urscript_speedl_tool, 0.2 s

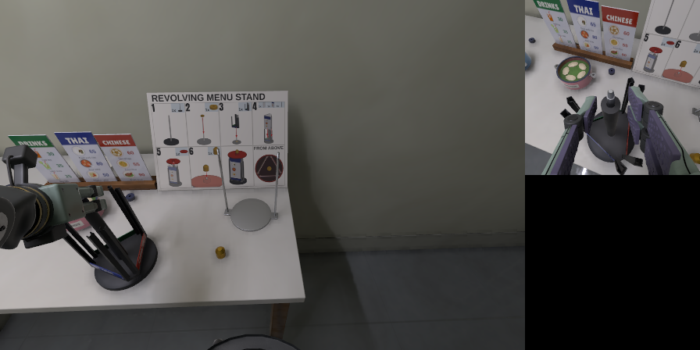R -331 325 286, -25 67 70, 94 0 34, 40. Base. Camera 552, 0 67 74, 100 0 0

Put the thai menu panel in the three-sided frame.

speedl(in_tool([0.080, -0.004, -0.173, 0.00, 0.00, 0.00]), a=5)
rq_move(200)
set_base([0.000, 0.000, 0.00])
